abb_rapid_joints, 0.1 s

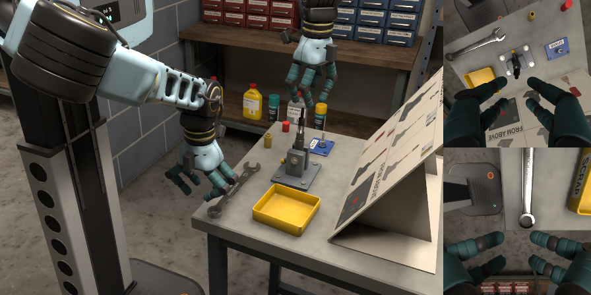R joints 88 29 -122 116 72 -61 93, 344 -86 56, 0 0 -100, 100 -3 0, 29, tips 19 -23 109, 19 23 109, -19 23 109, -19 -23 109. L joints 75 38 -76 96 -101 97 122, 489 145 209, -1 0 -100, 41 91 0, 28, tips 18 22 132, 19 -22 131, -19 -21 131, -19 21 131. Torso joints 808. Base. Camera 682 -688 575, -38 77 -51, 90 43 -1
T_ROB_R: MoveAbsJ [87.7,29.4,-122.2,115.6,71.9,-61.1,93.4], vmax, fine, tool0;
T_ROB_R: g_MoveTo 29.1;
T_ROB_R: Set_thumb [18.6,-22.5,108.6];
T_ROB_R: Set_index [18.6,22.8,109.2];
T_ROB_R: Set_middle [-18.6,22.5,109.3];
T_ROB_R: Set_ring [-18.6,-22.6,108.8];
T_ROB_L: MoveAbsJ [75.1,37.7,-75.6,96.3,-100.6,96.7,122.2], vmax, fine, tool0;
T_ROB_L: g_MoveTo 27.6;
T_ROB_L: Set_thumb [18.4,22.0,131.6];
T_ROB_L: Set_index [18.6,-21.9,131.2];
T_ROB_L: Set_middle [-18.6,-21.1,131.2];
T_ROB_L: Set_ring [-18.6,21.4,131.0];
Set_torso [808.1];
Set_base [0.0,0.0,0.0];

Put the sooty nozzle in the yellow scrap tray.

T_ROB_R: MoveAbsJ [87.7,29.4,-122.2,115.6,71.8,-61.1,93.4], vmax, fine, tool0;
T_ROB_R: g_MoveTo 29.5;
T_ROB_R: Set_thumb [18.6,-23.3,108.5];
T_ROB_R: Set_index [18.6,23.4,108.9];
T_ROB_R: Set_middle [-18.6,23.0,108.7];
T_ROB_R: Set_ring [-18.6,-22.5,108.9];
T_ROB_L: MoveAbsJ [71.9,36.5,-77.8,94.1,-104.2,92.2,121.4], vmax, fine, tool0;
T_ROB_L: g_MoveTo 27.8;
T_ROB_L: Set_thumb [18.4,21.9,131.6];
T_ROB_L: Set_middle [-18.6,-21.0,131.3];
T_ROB_L: Set_ring [-18.6,21.0,131.1];
Set_base [0.1,-0.1,0.0];
